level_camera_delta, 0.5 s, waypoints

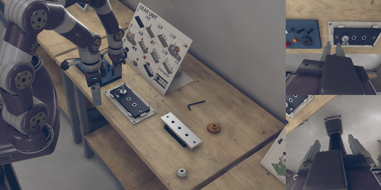R -171 920 993, 0 100 0, 28 0 -96, 94. L -117 1139 1376, 0 100 0, 43 0 -90, 21. Base. Camera 1256, 0 68 73, 100 0 0

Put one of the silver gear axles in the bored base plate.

R500500501500500500500 L401519681500500500507 B500500500
